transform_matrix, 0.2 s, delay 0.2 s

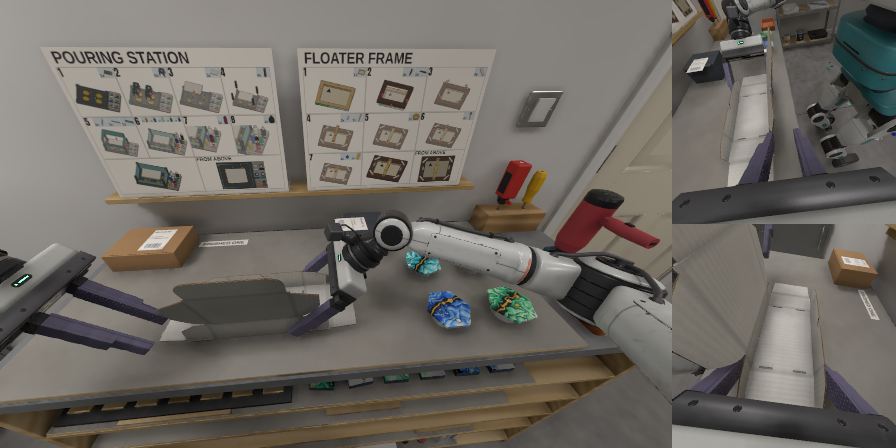R 464 3 870, 8 69 -72, 99 -12 0, 116. L 396 226 955, -8 -70 -71, -99 12 0, 36. Base. Head -12 35. Camera 156 -17 1291, 80 -16 -58, -20 -98 0
right matrix: 0.085 0.993 0.082 0.464 0.712 -0.118 0.693 0.003 0.697 -0.001 -0.717 0.870; gripper: 0.116
left matrix: -0.089 -0.993 -0.082 0.396 -0.707 0.121 -0.697 0.226 0.701 -0.004 -0.713 0.955; gripper: 0.036
base: 0.000 0.000 0.000
head: -0.201 0.619

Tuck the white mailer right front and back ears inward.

right matrix: 0.091 0.992 0.086 0.465 0.714 -0.125 0.689 0.002 0.695 -0.001 -0.719 0.869; gripper: 0.113
left matrix: -0.108 -0.992 -0.071 0.455 -0.851 0.129 -0.509 0.257 0.514 0.005 -0.858 0.891; gripper: 0.076
head: -0.200 0.619
